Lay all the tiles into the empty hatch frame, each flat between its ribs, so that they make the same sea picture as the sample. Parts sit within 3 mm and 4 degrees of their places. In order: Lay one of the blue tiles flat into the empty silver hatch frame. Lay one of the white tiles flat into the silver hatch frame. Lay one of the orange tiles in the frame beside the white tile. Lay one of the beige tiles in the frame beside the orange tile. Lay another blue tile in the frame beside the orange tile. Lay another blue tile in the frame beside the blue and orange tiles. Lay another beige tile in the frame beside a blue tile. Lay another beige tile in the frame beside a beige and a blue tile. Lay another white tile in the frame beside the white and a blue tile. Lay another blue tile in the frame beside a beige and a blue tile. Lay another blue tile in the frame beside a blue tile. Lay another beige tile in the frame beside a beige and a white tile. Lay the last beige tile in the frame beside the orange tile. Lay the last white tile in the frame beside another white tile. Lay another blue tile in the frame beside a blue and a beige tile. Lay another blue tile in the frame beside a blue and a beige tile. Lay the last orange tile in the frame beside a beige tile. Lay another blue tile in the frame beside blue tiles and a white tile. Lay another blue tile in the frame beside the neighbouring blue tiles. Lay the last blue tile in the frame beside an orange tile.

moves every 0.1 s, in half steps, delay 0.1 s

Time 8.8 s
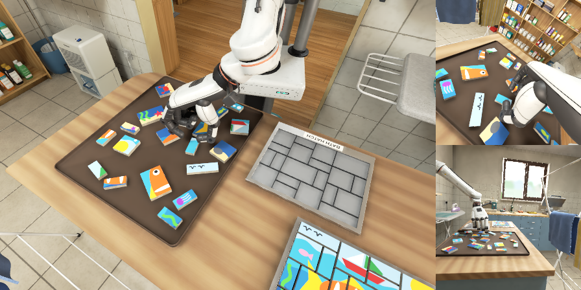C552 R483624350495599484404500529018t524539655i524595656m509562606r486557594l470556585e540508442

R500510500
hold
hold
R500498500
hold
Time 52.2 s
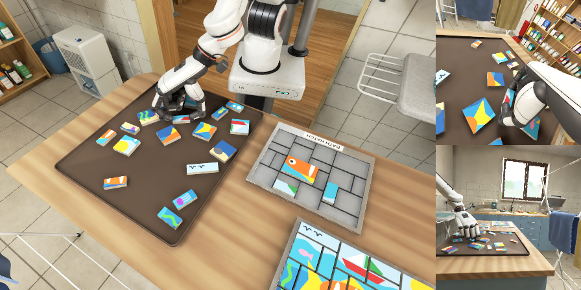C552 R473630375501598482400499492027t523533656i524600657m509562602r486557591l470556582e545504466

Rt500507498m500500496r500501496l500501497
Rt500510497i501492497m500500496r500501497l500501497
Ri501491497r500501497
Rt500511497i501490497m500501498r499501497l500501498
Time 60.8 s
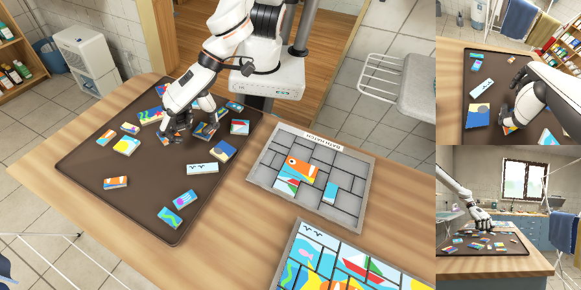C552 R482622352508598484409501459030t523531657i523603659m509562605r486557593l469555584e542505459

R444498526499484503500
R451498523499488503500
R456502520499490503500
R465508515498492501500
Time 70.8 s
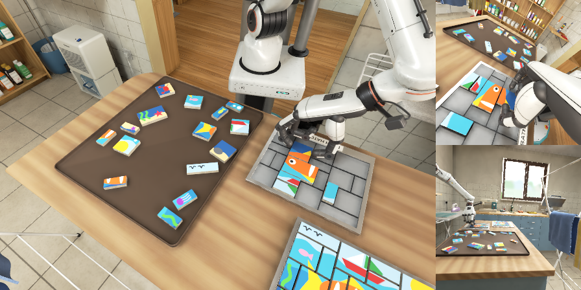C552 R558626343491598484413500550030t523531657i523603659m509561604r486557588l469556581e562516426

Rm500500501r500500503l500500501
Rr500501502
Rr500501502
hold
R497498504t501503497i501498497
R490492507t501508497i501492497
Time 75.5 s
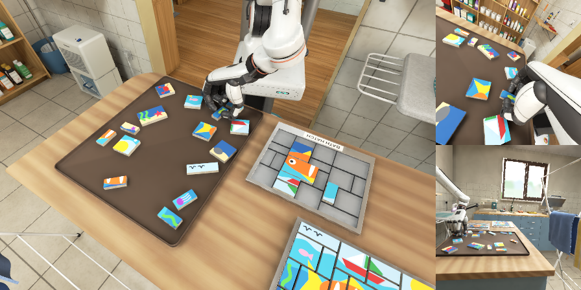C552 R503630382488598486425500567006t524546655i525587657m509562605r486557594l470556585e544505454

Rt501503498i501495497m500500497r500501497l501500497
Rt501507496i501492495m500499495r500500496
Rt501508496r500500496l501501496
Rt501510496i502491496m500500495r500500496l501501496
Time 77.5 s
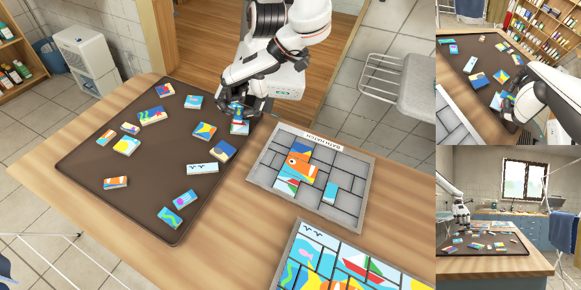C552 R516621371496599483401499516007t525546655i525585657m509564589r486560579l469560572e545504469

R555498454499430498500
R554498452498430496500
R556498451498430496500
R554500452496432497500
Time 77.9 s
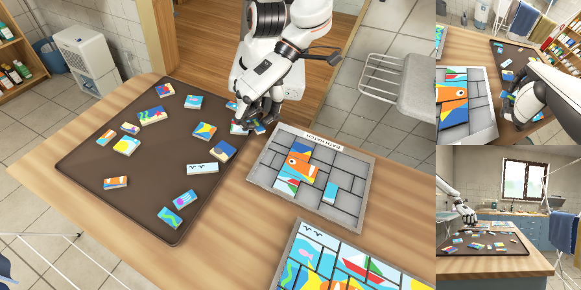C552 R531621359507599485410500457007t525546655i525585657m509564589r486560579l469560572e544505474

R552502453496434497500
R544504462496444497500
R533506468496456497500
R522508477496470497500
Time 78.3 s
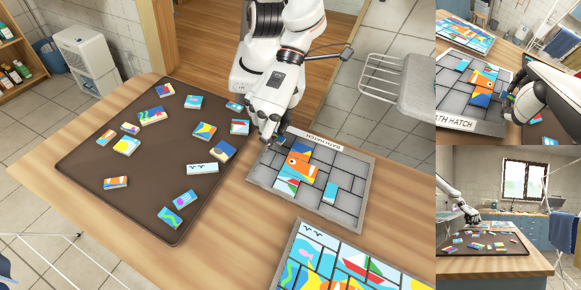C552 R542622349513599489438499421007t525546655i525585657m509564589r486560579l469560572e544505473

R513508486499482498500
R504508495499492498500
R500508500
R498508501
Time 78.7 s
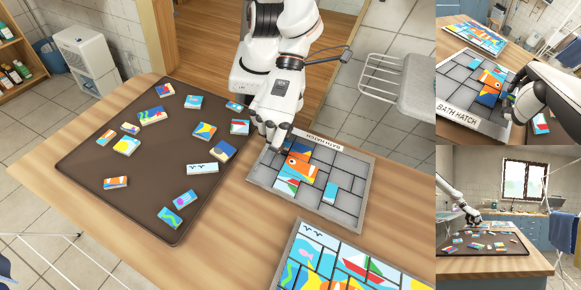C552 R545624347514599491449500414007t525546655i525585657m509564589r486560579l469560572e545504470

R498504501
hold
hold
R498500501
R500504500
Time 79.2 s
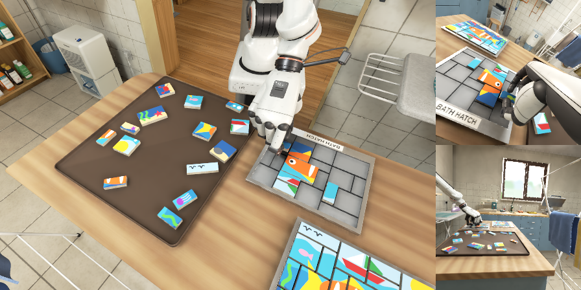C552 R545625347515598490448499414007t525546655i525585657m509564589r486560579l469560572e545504469

R500508500500498500500
R500508500
R499508503
R499510503
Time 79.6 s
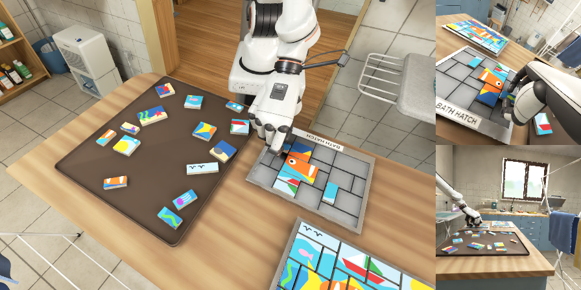C552 R545627347515598491449499414007t525546655i525585657m509564589r486560579l469560572e545504468

R498508501
R498506501
hold
hold
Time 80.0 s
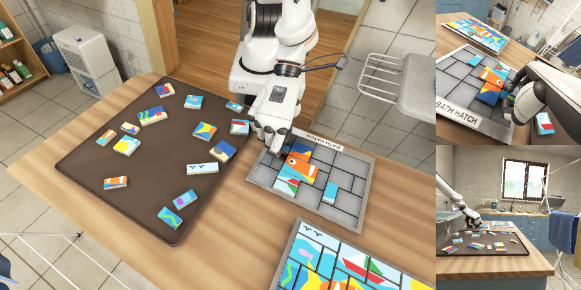C552 R545629347515598491449499414007t525546655i525585657m509564589r486560579l469560572e545504466

R500500500
hold
hold
Rt501508496i501493497
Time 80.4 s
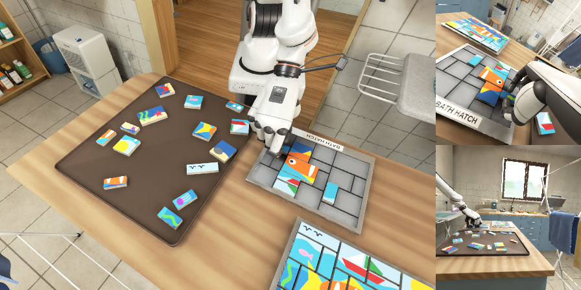C552 R545629347515598491449499414007t525546655i525586657m509564589r486560579l469560572e545504466

Rt500503499i500497499
Rt500499500i500501500
R498494501t500498500
R498488501i500502500
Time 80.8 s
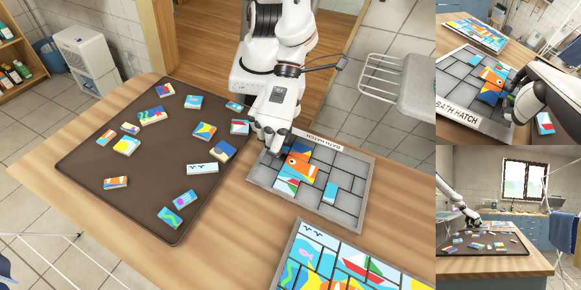C552 R545629347515598491449499414008t525545655i525586657m509564589r486560579l469560572e545504466

R498488501t500499500i500503500m500499505r500499502l501498503
Ri500502500m500498510r500499505l500498505
Rt500501500m500498510r500496507l501497508
Rm500500509r500498509
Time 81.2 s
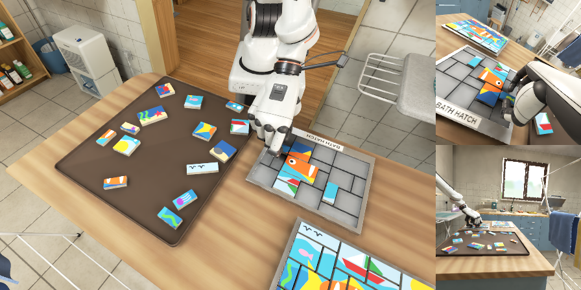C552 R545627347515598491449499414010t524544655i525589657m509562595r486559582l469558575e545504467

Rt500499500i499502500m500500506l500500504
R490490503500504500500t500492500i499507500r500501505l500500502
R478482505500508500500t498487502i498512500m500500502r500500503l501499503
R455480509500516500500t498488503i498511502l501499503
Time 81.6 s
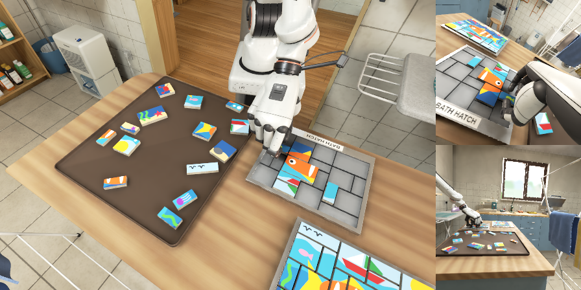C552 R544627347515598490448499415013t524542655i524592657m509561604r486557591l469557581e545504468

R433484514500526500500r500500501
R410488517500536500500
R397490519500542500500
R391492520501544502500
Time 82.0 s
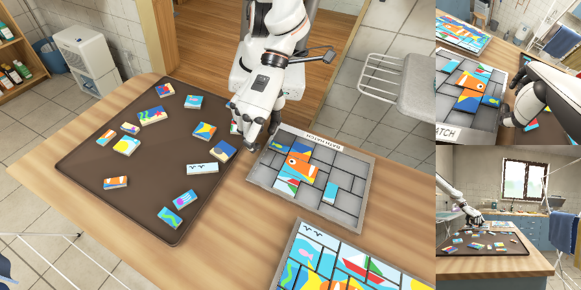C552 R530623349513598488433500426030t522530657i523602659m509561605r486557593l470556584e545504472

R386494522501546502500
R385498520499546503500
R387498520500544504500
R387498521502544504500
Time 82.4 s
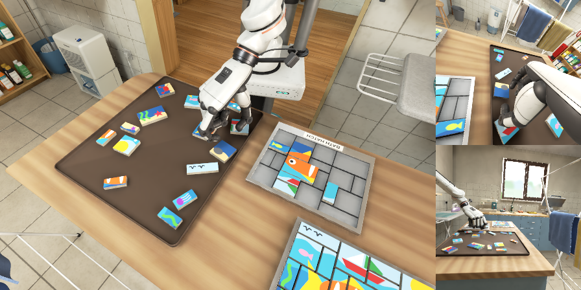C552 R505622354510598483412501452030t522530658i523602659m509561605r486557593l470556584e546504469

R387498520502546504500
R388500519502546504500
R387500520502546504500
R387500521500546504500
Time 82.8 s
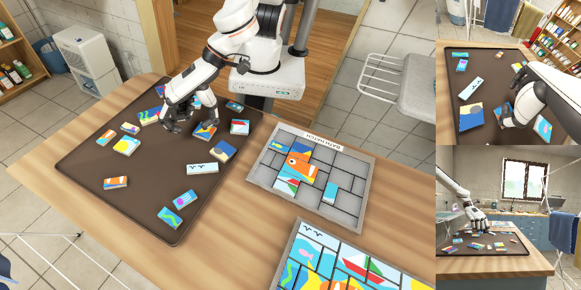C552 R483622357505598482402501480030t522530658i523602659m509561605r486557593l470556584e543505461

R387500520500546504500
R387502520502546504500
R390504518502544504500
R401508517502540504500
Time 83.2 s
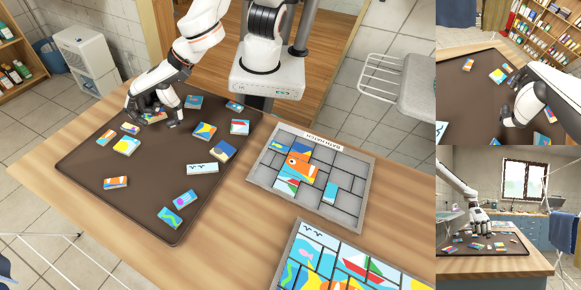C552 R455622363498598482402501518030t522530658i523602659m509561605r486557593l470556584e535506450

R420512514502534504500
R445512508500524504500
R464512505500514504500
R484510504499506503500
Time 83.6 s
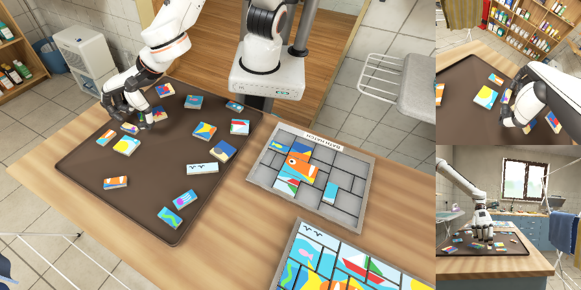C552 R437625366493598483409501542030t523530658i523602659m509561605r486557593l470556584e526511440

R496506502
R501502502
hold
hold
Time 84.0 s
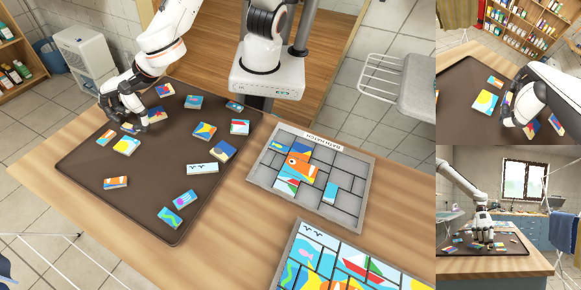C552 R435627366492598483410500544030t522530658i523602659m509561605r486557593l470556584e525511438

hold
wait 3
R503498501
hold
hold
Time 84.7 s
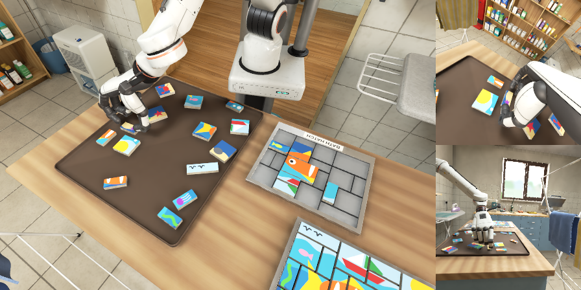C552 R435627366492598483410500544030t522530658i523602659m509561605r486557593l470556584e525511438

hold
R501504502500502500500
R499508503
R501510502
R501510502
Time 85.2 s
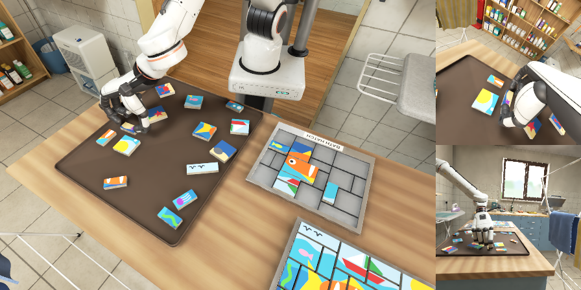C552 R435628366492598484411500545030t523530658i523602659m509561605r486557593l470556584e524512438

R501510502
R501506502
hold
hold
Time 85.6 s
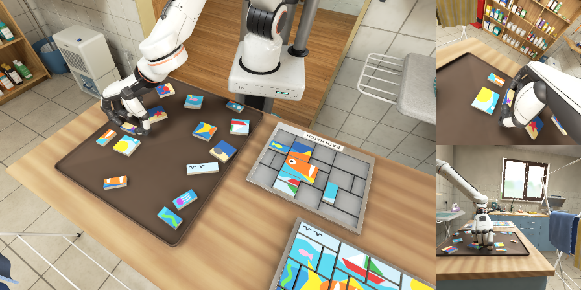C552 R435630366492598484411500545030t523530658i523602659m509561605r486557593l470556584e524512437

Rt501504497i501497498
Rt501506497i501495498
hold
Rt500500501i500499500
Rt500503500i500497499m500500497r500500498l501500498
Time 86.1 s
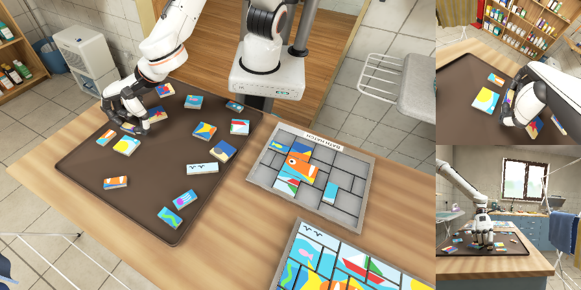C552 R435630366491598484411500545026t523533655i523600657m509561605r486557593l470556584e524512437

Rm500500496r500500496l501500496
Rm500500495r500500496
Rt500504499i501496499m500500496r500500496l500501497
Rt500505499m500500496r499501497l500501497
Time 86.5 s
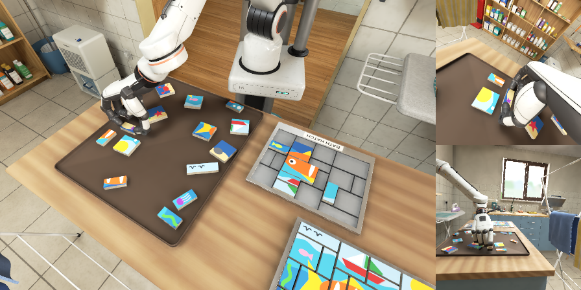C552 R435630366492598484411500545026t523533656i523600657m509562600r486557589l470556580e524512437

Ri501495498m500501497r499501497
Rt500506498i500494498m500501497r500501497l500501498
Rt500507498m500501497r500501497l500501498
Ri501493498
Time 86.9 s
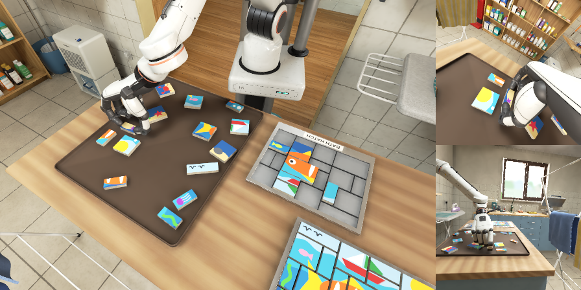C552 R435630366492598484411500545027t523533656i523600657m509563596r486558586l469557577e524512437

Rt500508498i501492498m500500498r500502498l501500498
hold
Rt500509497i501491497m500500498r500501498l500501498
R501498502
R501486502t501511497i502490497m500501498r499501498
R503472501
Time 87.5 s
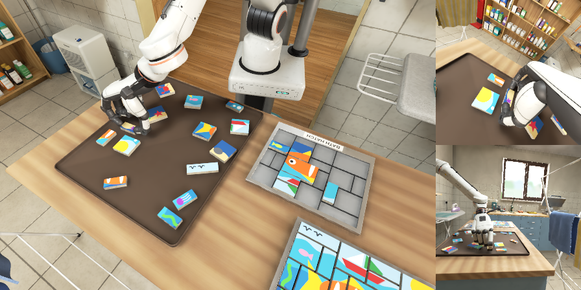C552 R435630366492598484411500545027t523533656i523600657m509563592r486560582l469559574e524512437

R512466501i502489496m500501498r499501498l501501499
R526472498
R549476495500502500500
R573480494
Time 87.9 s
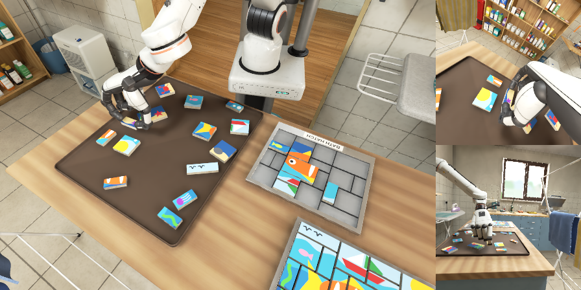C552 R439623366491598483411500545027t523533656i524600657m509564590r485561580l469560573e527510440

R595486492502502499500
R612494490
R618498489
R622500488499502498500
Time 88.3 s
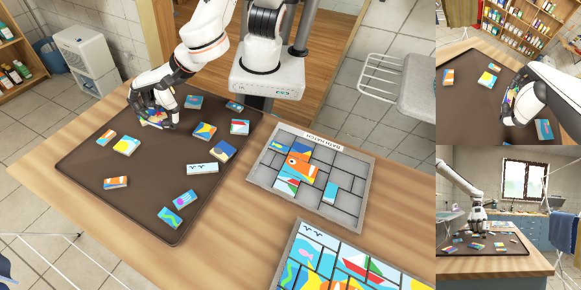C552 R460621363490598484411499547027t523533656i524600657m509564590r485561580l469560573e534508444

R620500488m500500499r500501499l500500499
R618500489
R618500489
R620500488501502497500
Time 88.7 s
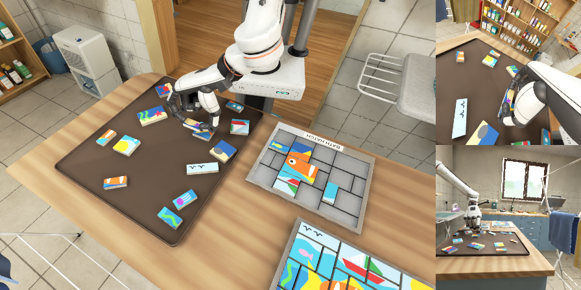C552 R487621360490598483412499548027t523533656i524600657m509564589r485561580l468560572e541507447

R618500489
R617500488
R619500487502500495500
R617500488502502495500
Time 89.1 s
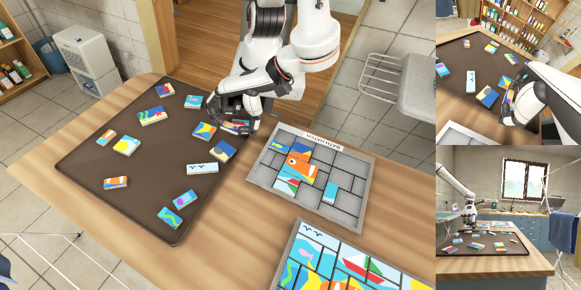C552 R513621358489598484413498549027t523533656i524600657m509564589r485561580l468560572e546507446

R620500488500502496500
R620502488
R617502488
R613504488500502496500
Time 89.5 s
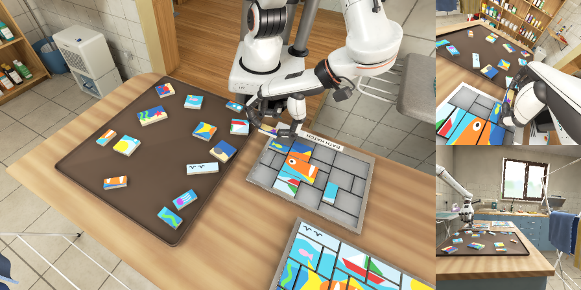C552 R540621355490598484413499550027t523533656i524600657m509564589r485561580l468560572e552509440

R600506490
R581510492
R555510494
R534510496
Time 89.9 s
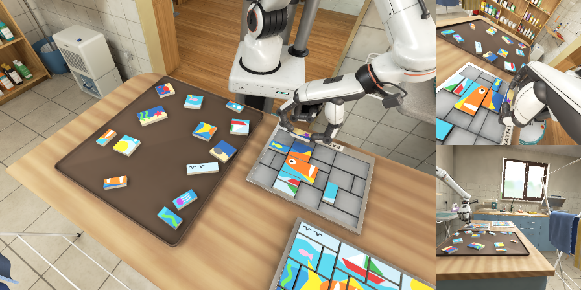C552 R561623353490598485414499551027t523533656i524600657m509564589r485561580l468560572e560512434

R515510499
R503510501499500498500
R498506501
R498502501
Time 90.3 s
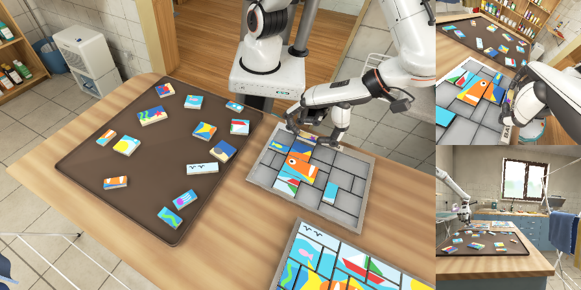C552 R564625352490598484414500551027t523533656i524600657m509564589r485561580l468560572e562513431

hold
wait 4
R496498502
hold
R496498502
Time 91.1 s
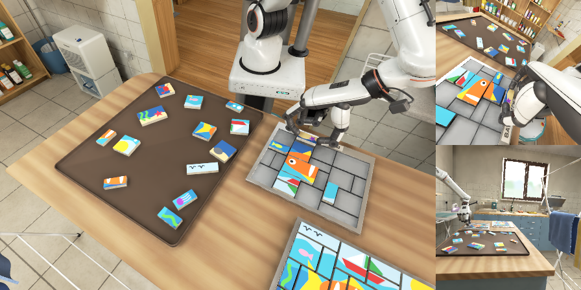C552 R564625352491598484414500551027t523533656i524600657m509564589r485561580l468560572e562513431

hold
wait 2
R498502501
R497506504500502500500
R497510504
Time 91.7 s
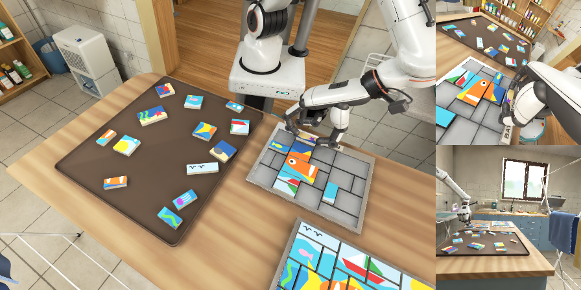C552 R564626352491598484414500551027t523533656i524600657m509564589r485561580l468560572e562513431

R498510501
R498508501
R499506503
R499506503
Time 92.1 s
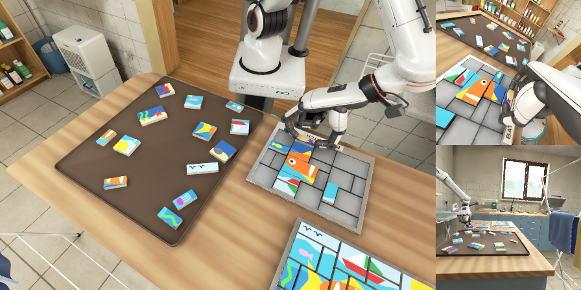C552 R563628352491598484415500552027t523533656i524600657m509564589r485561580l468560572e562514430

Rt501512496i501490497
hold
R496500502
hold
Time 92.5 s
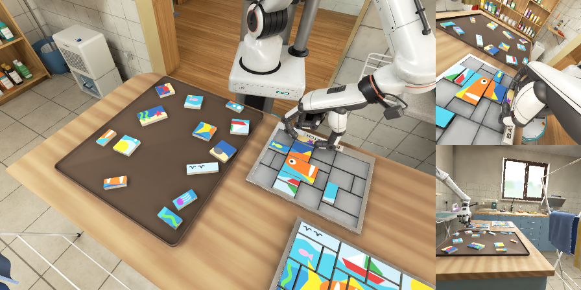C552 R564629352491598484414500552027t523533656i523600657m509564589r485561580l468560572e563514430

hold
Rt501507498i501494498
Rt500501500i500499500
R499496503t500499501i500500501
R499486503
R498482501
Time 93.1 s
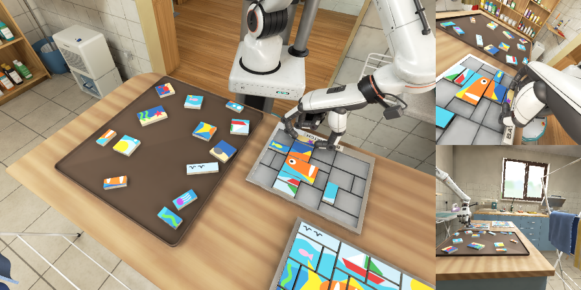C552 R564629352491598484415500552028t523533656i523600658m509564589r485561580l468560572e563514430

R498488501i500501500m500498506r500497504l501498504
Rt500499500i500502500m500499508r500498504
Rm500500508r500497509l501497508
Rm500500509l500499505
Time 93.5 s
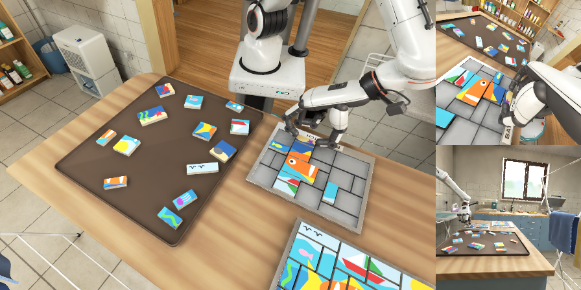C552 R564627352491598485415500552028t523532657i523601658m509562594r486559583l469558575e562514431

R493494504t499499500m500499507r500500505l500500504
R484488508500502500500m500499505r500500503l501500502
R469484518500504500500m500500503r500500503l501500502
R449484528500508500500r500500503l501500502
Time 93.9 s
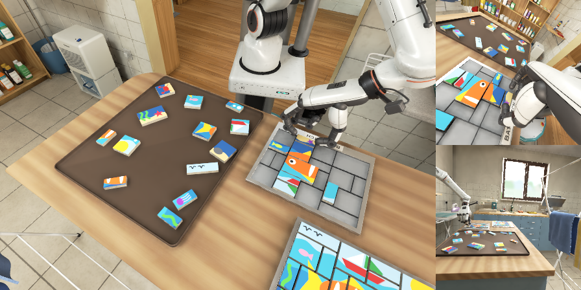C552 R562626353491598485415500552029t523531657i523602658m509562604r486558590l469557581e561513432

R430486540500510500500r500500502l501500502
R413488549500512500500
R402492554500514500500r500499501l500499501
R400494555501516502500l500499501
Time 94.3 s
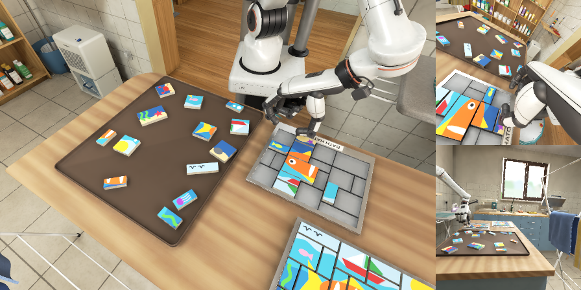C552 R547623361490598485419501558030t522531657i523602658m509562605r486558593l470556584e554509440

R397496557501516502500
R398498556501516502500
R397500557502516504500
R400500555502516504500
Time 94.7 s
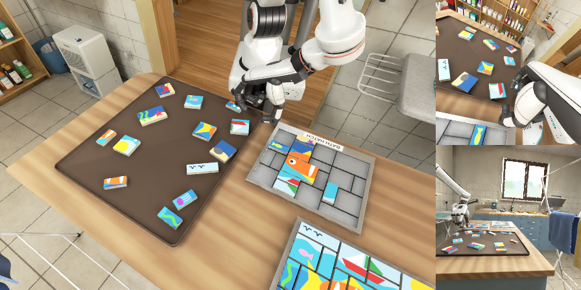C552 R525622373490598486426502567030t522531657i523602658m509562606r486557594l469555585e547506451

R398500556502516504500
R402498554502516504500
R400498555502516504500
R397500554502516504500
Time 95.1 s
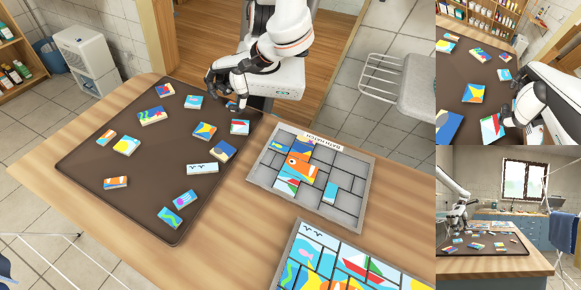C552 R506622384488598487433502574030t522531657i523602658m509562606r486557594l469555585e544505459

R400500555502516504500
R402498554502516504500
R399500553502516504500
R401504553502516504500
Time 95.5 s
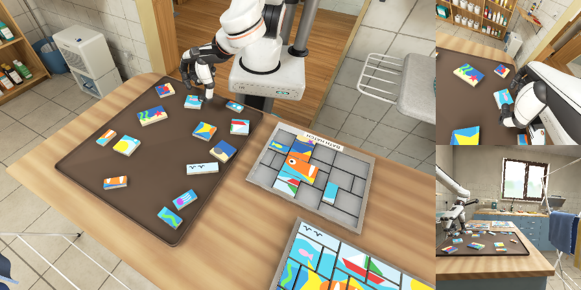C552 R483622396487598489442501581030t522531657i523602658m509562606r486557594l469555585e543504462

R408506549502514504500
R419510543502512504500
R438512532502510504500
R461514520502508504500
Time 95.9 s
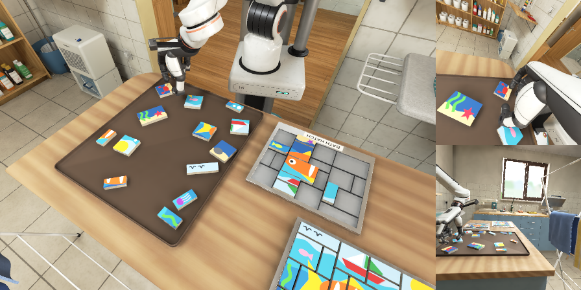C552 R460624409486599491452501588030t522531657i523602658m509562606r486557594l469555585e540505459

R479510511
R491508505
R498504501
hold
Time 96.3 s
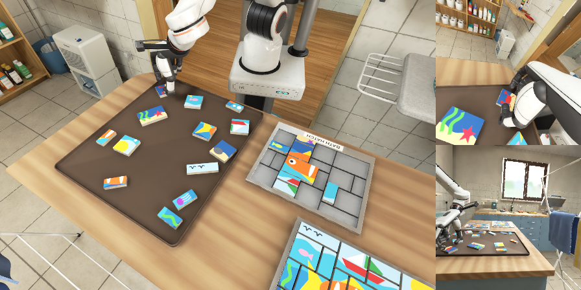C552 R454626412485598492455500589030t522531657i523602658m509562606r486557594l469555585e537505456

hold
hold
R500500500
R502502499
hold
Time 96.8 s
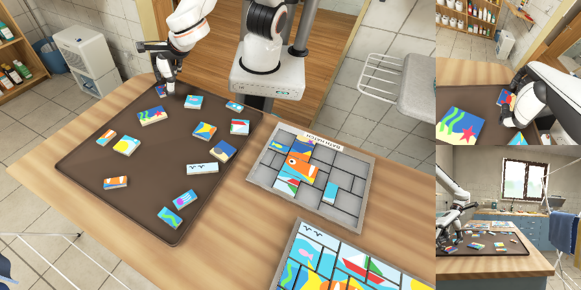C552 R454627412484598492455500589030t522531657i523602658m509562606r486557594l469555585e537505456

hold
hold
R501504502
R501508502
R501512502
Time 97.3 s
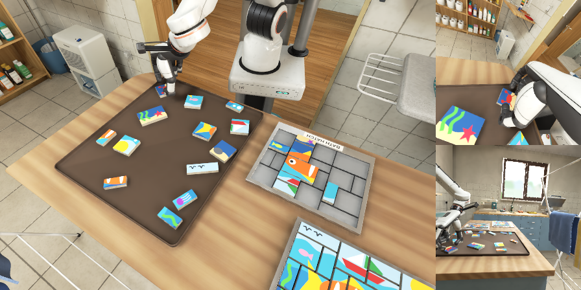C552 R454627412484598492455500589030t522531657i523602658m509562606r486557594l469555585e536505455

R500512500
R500510500
hold
R501502502
